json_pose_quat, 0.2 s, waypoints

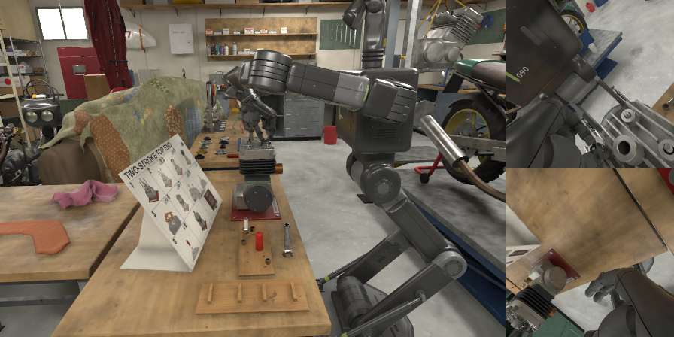R 412 -305 263, -26 97 0, 2 1 -100, 66, tips 15 6 124, 24 87 125, 6 88 126, -10 40 66, -21 39 59. L 354 -1 251, 0 0 -100, 98 -20 0, 0, tips 19 -39 123, 16 -59 123, 6 -45 63, -10 -43 56, -22 -42 51. Base. Camera 364 1035 499, 3 -94 -33, -100 -3 -2
{"right": {"position": [0.412, -0.305, 0.263], "rotation": [0.702, -0.699, -0.100, 0.086], "gripper": 0.066, "thumb": [0.015, 0.006, 0.124], "index": [0.024, 0.087, 0.125], "middle": [0.006, 0.088, 0.126], "ring": [-0.010, 0.040, 0.066], "little": [-0.021, 0.039, 0.059]}, "left": {"position": [0.354, -0.001, 0.251], "rotation": [0.002, 0.776, 0.631, -0.001], "gripper": 0.000, "thumb": [0.019, -0.039, 0.123], "index": [0.016, -0.059, 0.123], "middle": [0.006, -0.045, 0.063], "ring": [-0.010, -0.043, 0.056], "little": [-0.022, -0.042, 0.051]}, "base": [0.000, 0.000, 0.000]}

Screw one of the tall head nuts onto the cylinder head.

{"right": {"position": [0.412, -0.304, 0.264], "thumb": [0.014, 0.006, 0.125], "middle": [0.006, 0.088, 0.125], "ring": [-0.010, 0.040, 0.065]}, "left": {"position": [0.351, 0.000, 0.252], "rotation": [-0.001, 0.778, 0.629, 0.000], "thumb": [0.022, -0.072, 0.103], "index": [0.023, -0.025, 0.103], "ring": [-0.010, -0.042, 0.057]}}
